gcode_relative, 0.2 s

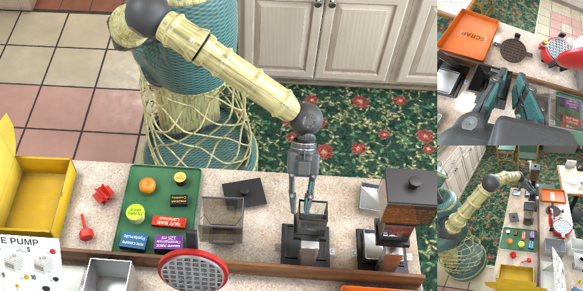R 897 39 253, 61 -28 -74, -42 -91 0, 22. Camera 1559 -380 1555, -57 17 -80, 33 94 -3

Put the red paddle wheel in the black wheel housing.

G91 G1 X-12.9 Y-1.9 Z18.9 A-0.2 B0.3 C0.2 S22.0
